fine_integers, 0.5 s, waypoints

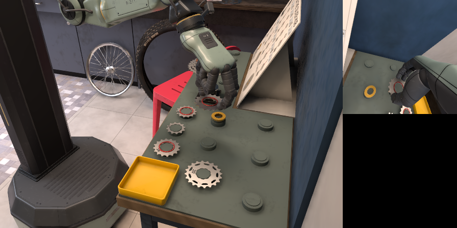R 771 -53 126, -2 -2 -100, 94 -35 -1, 49, tips 19 21 148, 31 86 150, 8 93 150, -14 52 68. Camera 1033 -659 530, -44 69 -57, 85 52 -3
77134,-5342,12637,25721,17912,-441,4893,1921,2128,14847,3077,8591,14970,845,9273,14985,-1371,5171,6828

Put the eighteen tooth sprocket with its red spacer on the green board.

78773,-8797,9037,25247,18453,-299,3441,2036,3369,14654,2999,8100,14861,836,8472,14787,-1369,5174,6821
